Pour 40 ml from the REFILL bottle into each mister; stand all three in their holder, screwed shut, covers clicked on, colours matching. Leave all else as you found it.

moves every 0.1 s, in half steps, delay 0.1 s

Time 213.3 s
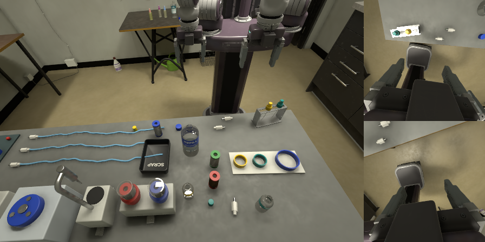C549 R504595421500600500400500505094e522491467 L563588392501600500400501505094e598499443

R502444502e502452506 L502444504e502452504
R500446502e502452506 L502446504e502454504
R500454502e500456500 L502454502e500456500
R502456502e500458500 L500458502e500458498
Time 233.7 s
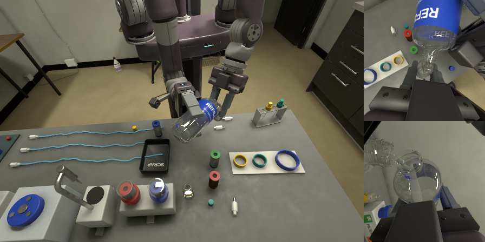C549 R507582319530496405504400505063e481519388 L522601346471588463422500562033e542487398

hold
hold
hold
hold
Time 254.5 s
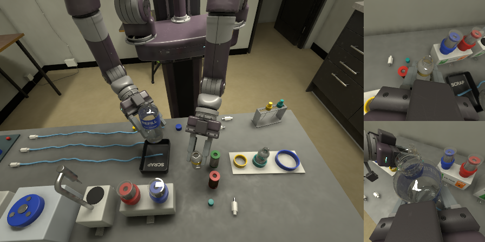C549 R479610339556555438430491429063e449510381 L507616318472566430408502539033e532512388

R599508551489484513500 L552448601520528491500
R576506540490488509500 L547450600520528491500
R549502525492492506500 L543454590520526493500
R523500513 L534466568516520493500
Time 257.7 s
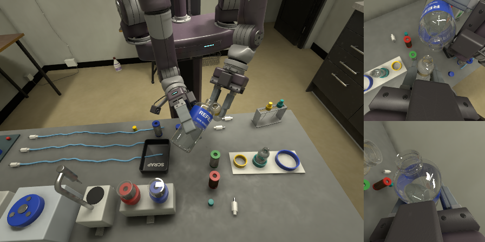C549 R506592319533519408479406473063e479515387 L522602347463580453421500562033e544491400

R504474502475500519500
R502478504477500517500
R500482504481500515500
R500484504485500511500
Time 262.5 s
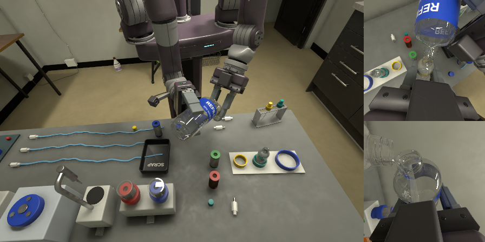C549 R507581319531492405509401511063e481519387 L522602347463580453421500562033e545491400

hold
hold
hold
hold
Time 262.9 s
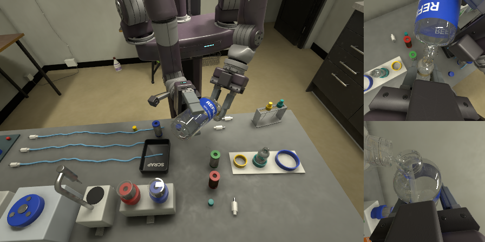C549 R507581319531492405509401511063e481519387 L522602347463580453421500562033e545491400

hold
hold
hold
R498498502498500500500
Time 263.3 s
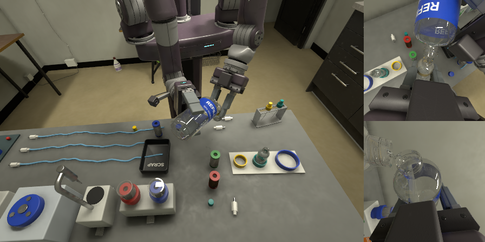C549 R507581319531492405509401511063e481519387 L522602347463580453421500562033e545491400

hold
R500496502
hold
R500496504500500502500
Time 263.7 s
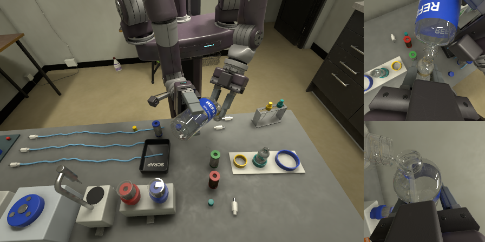C549 R507581319531491405509401512062e481519387 L522602347463580453421500562033e545491400

hold
R500498502498500500500
hold
hold
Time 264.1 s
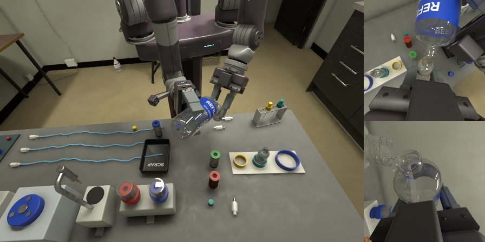C549 R507580319531491405509401513062e481520387 L522602347463580453421500562033e545491400

R498496502
R498496502500500502500
hold
R500496502498500500500
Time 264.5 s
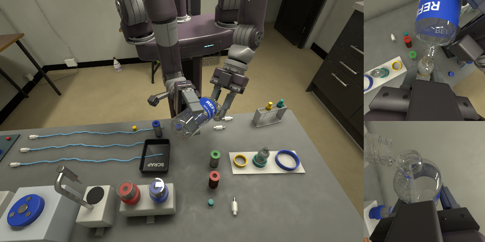C549 R507580319531491405510401513062e481519387 L522602347463580453421500562033e545491400

hold
hold
hold
R500498504498500502500
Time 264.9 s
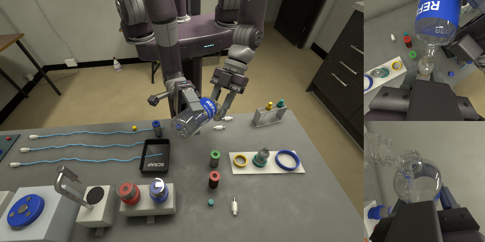C549 R507580319531490405510401514062e481519387 L522602347463580453421500562033e545491400

hold
R500496502
hold
hold
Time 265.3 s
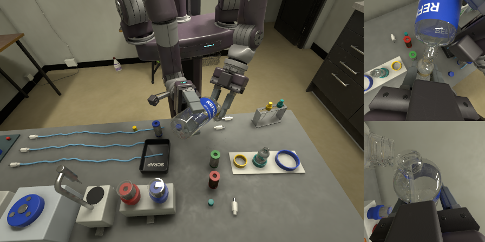C549 R507580320531490405511402514062e481520387 L522602347463580453421500562033e545491400

hold
R500496504498500500500
hold
hold
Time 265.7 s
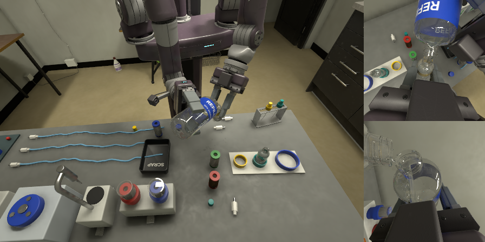C549 R507579320531489406511402515062e482520387 L522602347463580453421500562033e545491400

R498498502500500502500
R498496502
R500496502498500500500
R500496502
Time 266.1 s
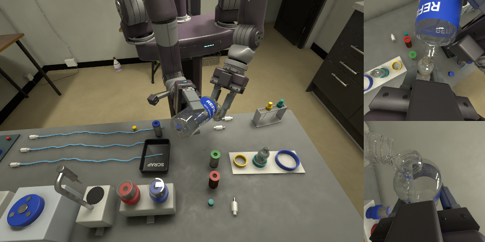C549 R507579320531489406512402515062e481519387 L522602347463580453421500562033e545491400

hold
R498502500504500498500
R498508500508500494500
R498512500512500491500
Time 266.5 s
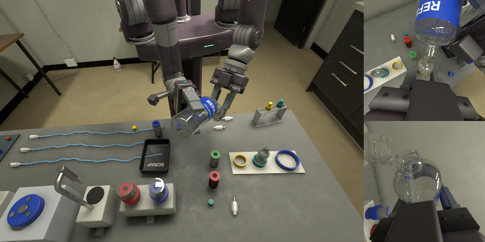C549 R507579320531489405511402515062e481519387 L522602347463580453421500562033e545491400

R498512500512500491500
R498506500
R498500502502500498500
hold
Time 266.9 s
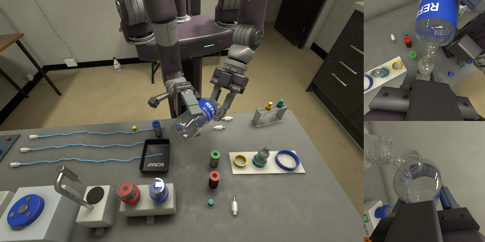C549 R507582319531494405506401508062e481519387 L522602347463580453421500562033e545491400

hold
R500498502
hold
hold
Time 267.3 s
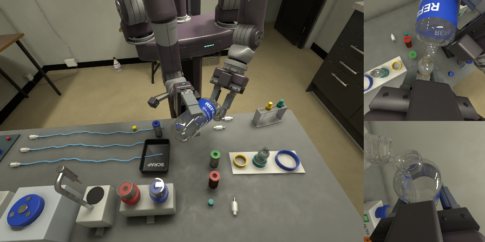C549 R507582319531494405506400508062e481519387 L522602347463580453421500562033e545491400

hold
hold
hold
hold
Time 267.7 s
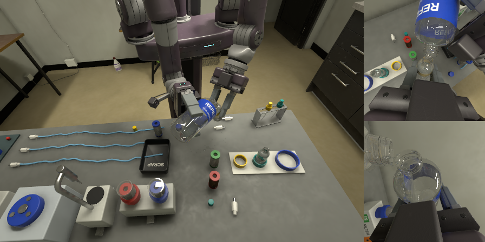C549 R507582319531494405506400508062e481519387 L522602347463580453421500562033e545491400

hold
hold
hold
hold
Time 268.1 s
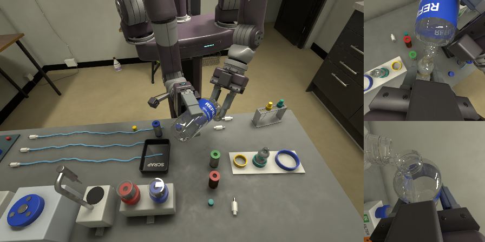C549 R507582319531494405506400508062e481519387 L522602347463580453421500562033e545491400

hold
hold
hold
hold
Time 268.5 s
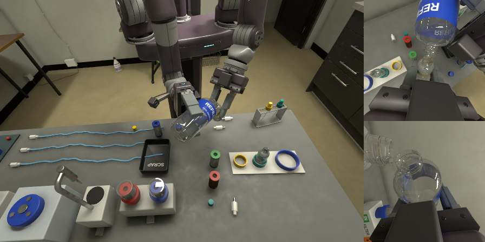C549 R507582319531494405506400508062e481519387 L522602347463580453421500562033e545491400

hold
hold
hold
hold
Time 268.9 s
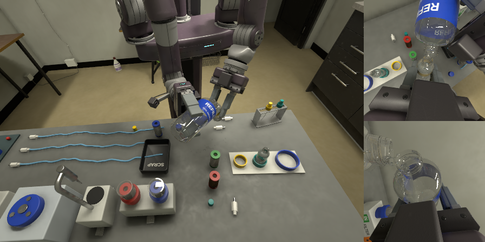C549 R507582319531494405506400508062e481519387 L522602347463580453421500562033e545491400

hold
hold
hold
hold
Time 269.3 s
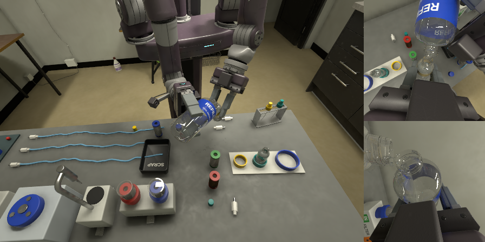C549 R507582319531494405506400508062e481519387 L522602347463580453421500562033e545491400

hold
hold
hold
hold
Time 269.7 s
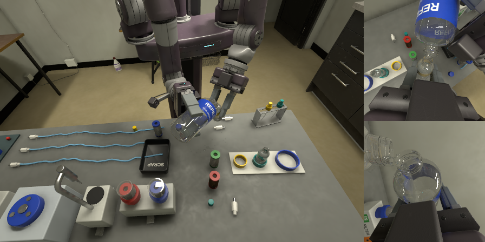C549 R507582319531494405506400508062e481519387 L522602347463580453421500562033e545491400

hold
hold
hold
hold
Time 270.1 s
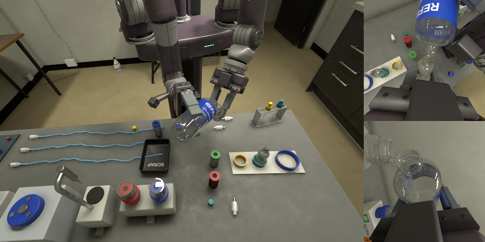C549 R507582319531494405506400508062e481519387 L522602347463580453421500562033e545491400

hold
hold
hold
hold
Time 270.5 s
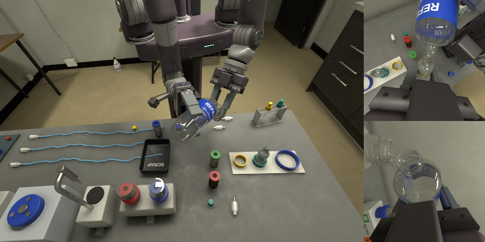C549 R507582319531494405506400508062e481519387 L522602347463580453421500562033e545491400

hold
hold
hold
hold
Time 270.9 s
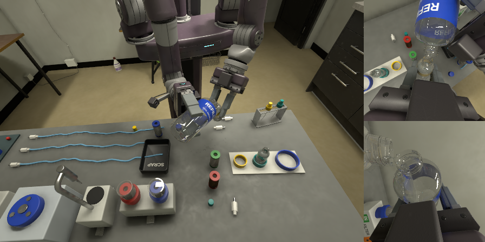C549 R507582319531494405506400508062e481519387 L522602347463580453421500562033e545491400

hold
hold
hold
hold
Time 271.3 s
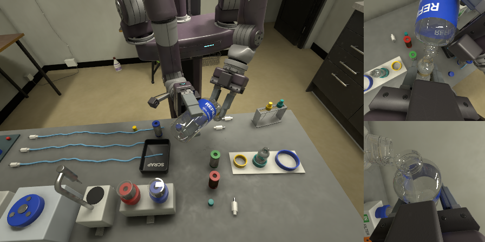C549 R507582319531494405506400508062e481519387 L522602347463580453421500562033e545491400

hold
R498500502504500498500
R498504500508500494500
R498510500513500489500
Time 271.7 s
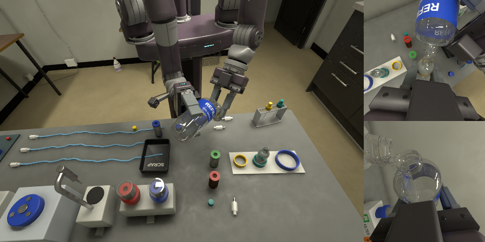C549 R507582319530496405505400506062e481519387 L522602347463580453421500562033e545491400

R498516500519500485500
R496520500525500483500
R494522500529500478500
R492526504533500474500
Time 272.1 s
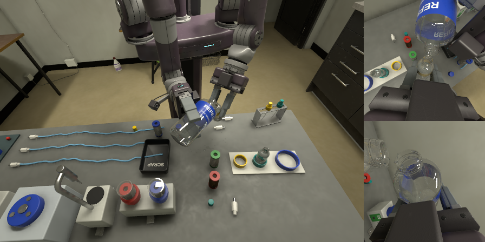C549 R506586318531506405493401491062e480516387 L522602347463580453421500562033e545491400

R488528509535500472500 L500500502
R487530511538500470500 L502502500498498500500
R485532513540500470500 L506508496496494500500
R485532515540500468500 L521526483490484505500
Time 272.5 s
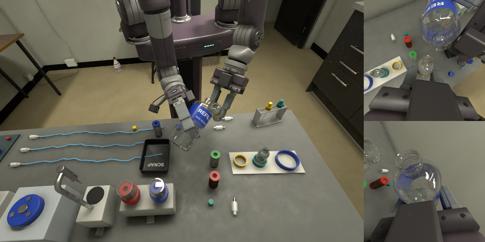C549 R504592320533522408476408469062e477513387 L522602346463580452421500562033e545491400

R479532515540502468500 L540550470484472507500
R463528516540504466500 L560572457476458509500
R445526521540506464500 L573588450470450510500e517614439
R425524524540508462500 L580590452468448510500
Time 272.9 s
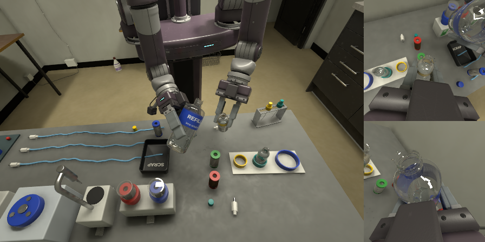C549 R499599322540539417456429445062e471510385 L529612340468572439412501547033e547503394

R411522525540510462500 L576584458470450508500
R403520525540512462500 L559564471478460505500
R403520527540512462500 L539540482486472503500
R409518527538512462500 L520518493492486502500
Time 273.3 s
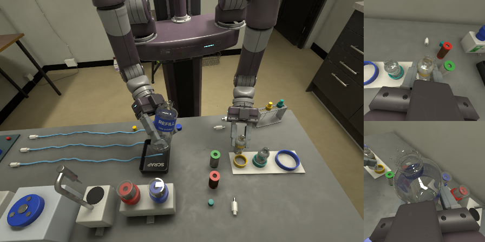C549 R481604327547551427437462433062e454507382 L543629331488557419401501515033e550527384

R417516524534510466500
R439512517527508475500
R460508510517506483500
R480502505
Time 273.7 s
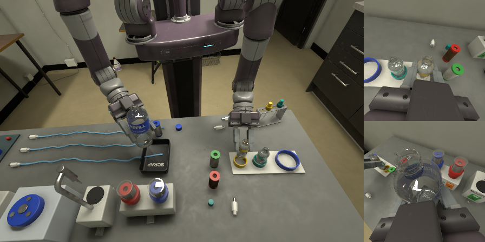C549 R464608332554556437427495432062e436508380 L545632330492554416400500509033e550531383

R494500504502500498500
R502496502
hold
hold
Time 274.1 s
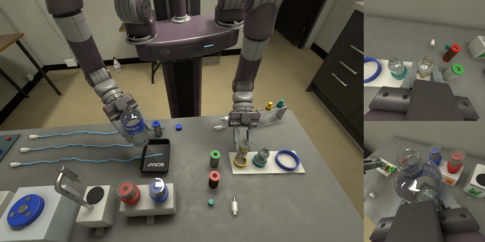C549 R461609332555556439426500433062e433509380 L545632330492554416400500509033e550531383

L500498500
L500500496
L500502494
L500504492
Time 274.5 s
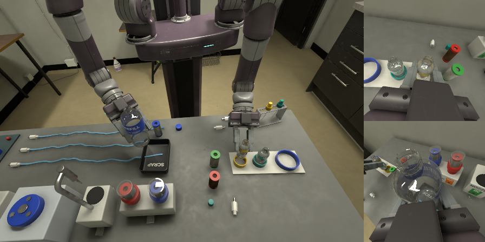C549 R461608332555556438426500433062e433509380 L545632329492554416400500509033e550531383

L499504490
L500504492
L500504496
L500506500
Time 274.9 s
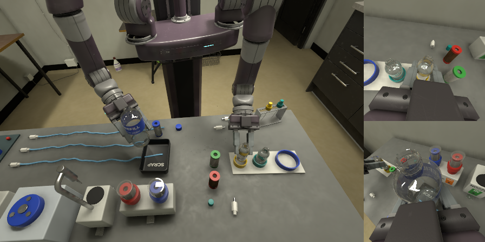C549 R461608332555556438426500433062e433509380 L545633327492554416400500509033e549533382

L502508502
L502510502
L500510502
L500510502
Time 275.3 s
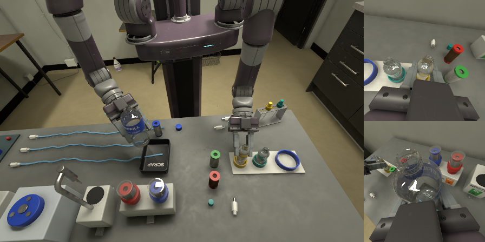C549 R461608332555556438426500433062e433509380 L545635327492554416400500509033e549535382

L500508502
L502510504
L502510504
L500510502
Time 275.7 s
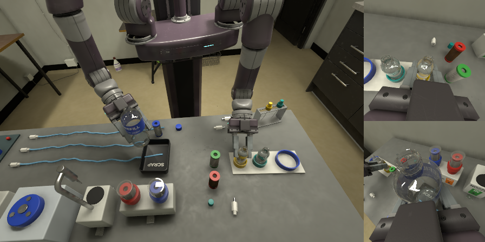C549 R461608332555556438426500433062e433509380 L545638327492554416400500509033e549537382

L500508502
L500508502
L502508502
L500498502
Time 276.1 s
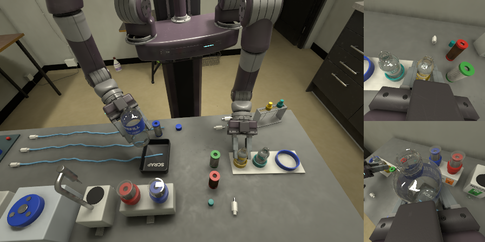C549 R461608332555556438426500433062e433509380 L545640327492554416400500509033e549540381

hold
hold
hold
hold
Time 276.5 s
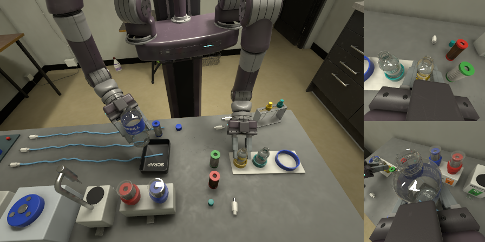C549 R461609332555556439426500433062e433509380 L545640327492555417400500509033e549539382

hold
hold
L502498502500500500514
hold
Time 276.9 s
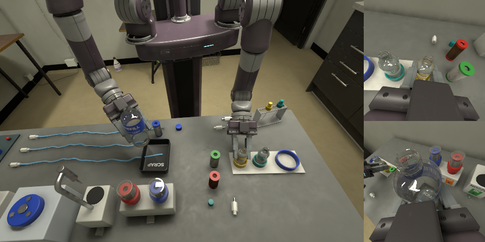C549 R461608332555556438426500433062e433509380 L545640327492554416400500509033e549540381

hold
hold
L500496504
L503490516
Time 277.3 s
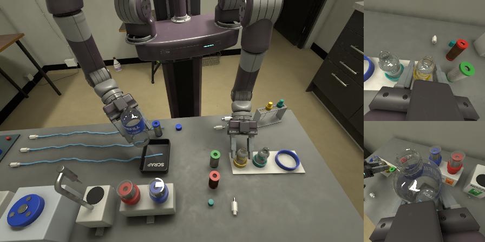C549 R461608332555556438426500433062e433509380 L545640327492555417400500509047e549539381

L504480530
L504472542
L502464546
L494456546500502500500
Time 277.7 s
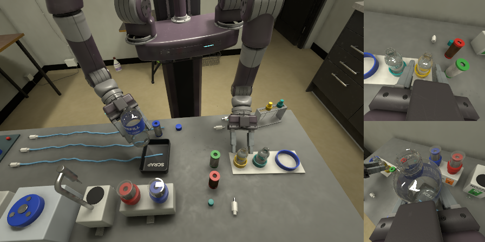C549 R461608332556556439426500433062e433509380 L545636332492555417400500509047e550536383

L484444545502504500500
L474426545504504500500
L467410550504506500500
L463408548504508500500
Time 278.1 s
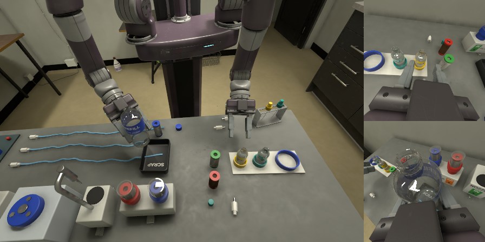C549 R461608332556556439426500433062e433509380 L542623343491556418401500511047e547518389

L464410546504508500500
L474432535
L481452525502504500500
L491476513
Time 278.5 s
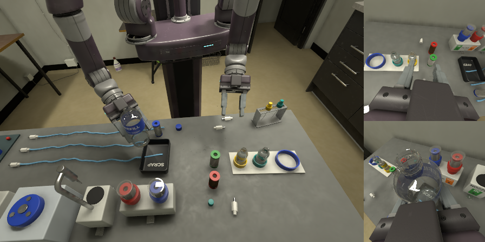C549 R461608332556556438426500433062e433509380 L535607351488559420401500515047e542503398

hold
hold
hold
hold
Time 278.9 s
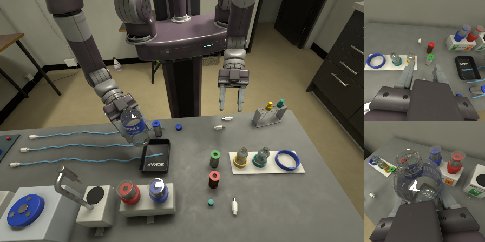C549 R461608332555556438426500433062e433509380 L535605352487559420401500516047e542501399

L500498504
L494506500504500504500
L480522497512498507500
L462542496523496513500
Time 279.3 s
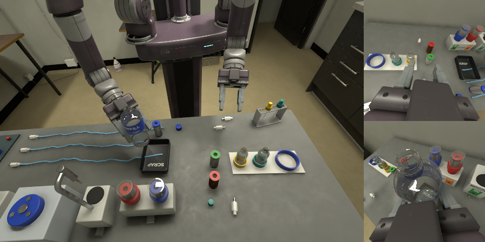C549 R461608332555556438426500433062e433509380 L534605352486560421401499516047e542502399

Re500500498 L444556497533494516500e467514490
Re500500496 L428568504543492520500e458516492
L419570512551488517500
L411570523557482513500
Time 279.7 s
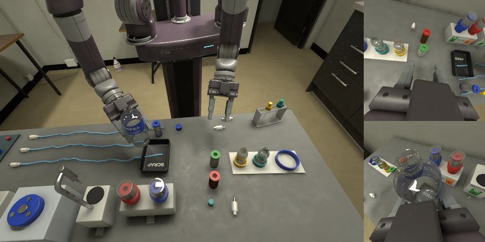C549 R461608332555556438426500433062e433509380 L521619351482577438402484508047e532506396

L408564535561478509500
L410552547558476503500
L415540557554476497500
L423528560548476491500
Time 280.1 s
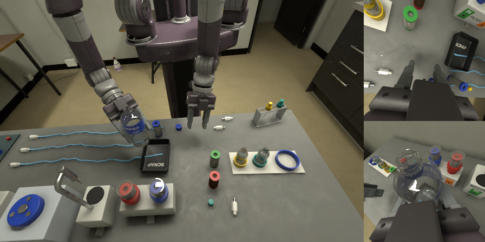C549 R461608332555556438426500433062e433509380 L505630357486593467403481487047e521509394

L437516559539478488500
L449508553531482486500
L464502542524486491500
L479500525514492495500
